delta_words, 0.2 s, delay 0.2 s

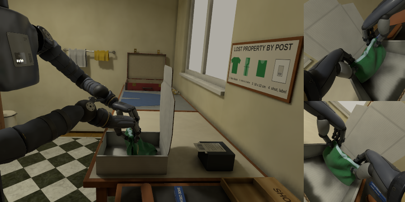R -69 328 714, 32 92 21, 80 -39 46, 3, tips 19 44 122, 20 63 126, 4 61 125, -12 56 122, -27 57 109. L -79 327 833, 35 92 -16, -86 39 34, 1, tips 17 -44 121, 19 -62 126, 3 -59 126, -12 -53 122, -28 -56 109. Base. Camera 442, 1 23 97, 100 -5 0

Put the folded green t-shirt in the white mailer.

R left 20 down 19 near 2 tipnear 2 ccw 1 tipleft 2 close 3t500522488i500480492m500492497r500500500l500500500 L left 19 down 20 near 2 tipaway 2 cw 1 tipleft 3 close 1t502477488i501519493m501509496r500500500l500500500 B500500500
